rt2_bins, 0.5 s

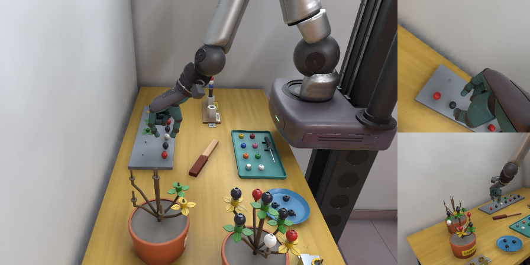R 459 85 65, 0 0 -100, 100 0 0, 15, tips 15 25 125, 15 68 125, 7 43 74, -10 40 66, -22 39 60. Camera 382 782 522, -2 -84 -54, -100 0 3

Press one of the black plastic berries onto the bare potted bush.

0 127 128 110 128 128 128 215 128 128 128 128 128 128 128 128 128 128 128 128 128 128 128
